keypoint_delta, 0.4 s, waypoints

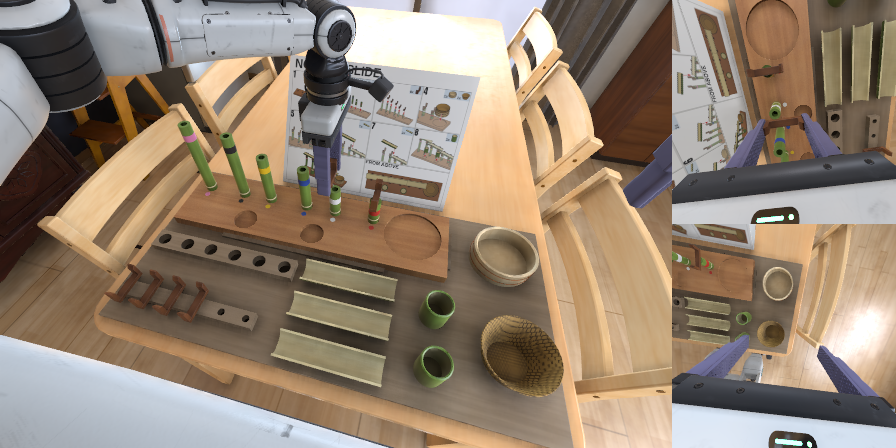R 359 206 184, 0 100 0, 97 0 -24, 128. L -13 409 440, 0 100 -1, -26 -1 -97, 65. Base. Head 14 52. Camera 1279, 0 79 62, 100 0 0

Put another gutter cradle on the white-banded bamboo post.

R500500500499500500499500500 L513514514503502513498499494 B500500500 E501499
